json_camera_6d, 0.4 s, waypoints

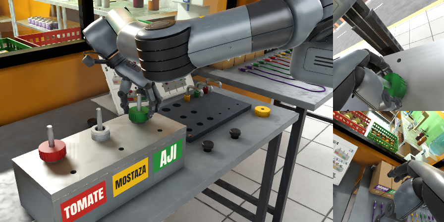R 345 -503 1258, -2 91 42, -49 -38 79, 96, tips 17 -13 122, 29 106 123, 6 107 125, -18 107 121. L -74 -2 910, 0 90 43, -97 -10 21, 50, tips 18 -12 124, 26 -78 125, 6 -78 125, -14 -43 56. Base. Camera 543, 3 -90 -43
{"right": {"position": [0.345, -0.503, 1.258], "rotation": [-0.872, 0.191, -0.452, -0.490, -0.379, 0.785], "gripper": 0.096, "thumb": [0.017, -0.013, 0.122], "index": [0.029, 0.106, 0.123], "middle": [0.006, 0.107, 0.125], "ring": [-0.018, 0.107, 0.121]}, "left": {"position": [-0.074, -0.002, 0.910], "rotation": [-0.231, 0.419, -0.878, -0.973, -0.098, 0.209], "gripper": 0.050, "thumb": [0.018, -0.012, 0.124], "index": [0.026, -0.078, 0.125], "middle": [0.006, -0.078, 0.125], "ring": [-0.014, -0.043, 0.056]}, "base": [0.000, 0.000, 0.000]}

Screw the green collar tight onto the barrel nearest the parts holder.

{"right": {"position": [0.346, -0.503, 1.258], "rotation": [-0.872, 0.190, -0.452, -0.490, -0.379, 0.785], "gripper": 0.096, "thumb": [0.017, -0.013, 0.122], "index": [0.029, 0.106, 0.124], "middle": [0.006, 0.107, 0.125], "ring": [-0.018, 0.107, 0.121]}, "left": {"position": [-0.073, -0.002, 0.911], "rotation": [-0.009, 0.435, -0.900, -1.000, -0.009, 0.006], "gripper": 0.055, "thumb": [0.018, -0.009, 0.124], "index": [0.026, -0.081, 0.125], "middle": [0.006, -0.081, 0.125], "ring": [-0.013, -0.043, 0.056]}, "base": [0.000, 0.000, 0.000]}
